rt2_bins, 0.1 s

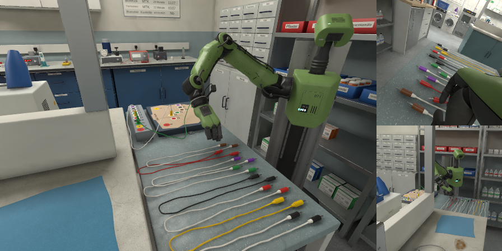R 505 -322 39, -14 15 -98, 71 70 1, 6, tips 18 32 107, 18 62 108, 7 43 74, -10 40 66. Base. Camera 1115 -137 411, -80 -39 -45, -44 90 1

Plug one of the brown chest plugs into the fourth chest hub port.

0 128 128 127 128 128 128 240 128 128 128 128 128 128 128 128 128 128 128 128 128 128 128
